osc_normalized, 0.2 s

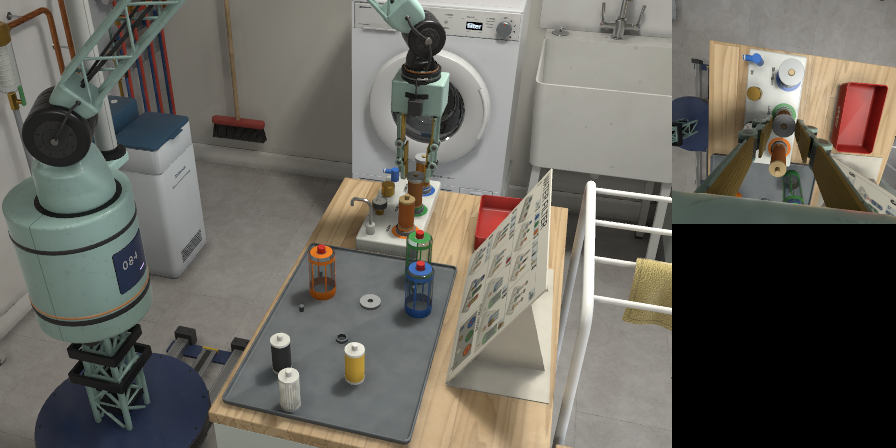R 762 326 157, 0 0 -100, 100 -1 0, 45. Base. Camera 1035 -1215 1035, -25 79 -55, 96 29 -2

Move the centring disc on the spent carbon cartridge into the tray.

[0.000, 0.000, 0.022, 0.000, 0.000, 0.000, 0.59, 0.000, 0.000, 0.000]
